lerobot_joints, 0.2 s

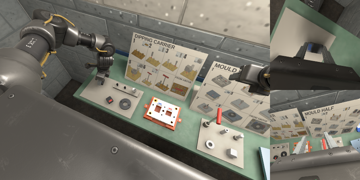R joints 122 28 -117 136 -69 -22 11, 510 -200 364, 57 3 -82, 6 -100 0, 60. L joints 77 40 -118 82 -69 -15 61, 476 445 37, -9 32 -94, 96 26 0, 49. Torso joints 910. Base. Head 25 58. Camera 113 29 731, 48 22 -85, 42 -91 0
{"right_j1.pos": 122.4, "right_j2.pos": 28.1, "right_j3.pos": -117.3, "right_j4.pos": 135.8, "right_j5.pos": -69.1, "right_j6.pos": -22.1, "right_j7.pos": 11.2, "right_grip.pos": 54, "left_j1.pos": 77.1, "left_j2.pos": 39.6, "left_j3.pos": -118.4, "left_j4.pos": 81.8, "left_j5.pos": -69.5, "left_j6.pos": -14.6, "left_j7.pos": 61.3, "left_grip.pos": 45, "t1.pos": 909.6, "forward.pos": 0.0, "left.pos": 0.0, "turn_left.pos": 0.0, "pan.pos": 24.8, "tilt.pos": 58.3}

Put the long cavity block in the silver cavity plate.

{"right_j1.pos": 122.4, "right_j2.pos": 28.1, "right_j3.pos": -117.3, "right_j4.pos": 135.8, "right_j5.pos": -69.1, "right_j6.pos": -22.1, "right_j7.pos": 11.2, "right_grip.pos": 54, "left_j1.pos": 77.1, "left_j2.pos": 39.6, "left_j3.pos": -118.4, "left_j4.pos": 81.8, "left_j5.pos": -69.5, "left_j6.pos": -14.6, "left_j7.pos": 61.3, "left_grip.pos": 32, "t1.pos": 909.6, "forward.pos": 0.1, "left.pos": 0.0, "turn_left.pos": 0.0, "pan.pos": 24.6, "tilt.pos": 58.3}
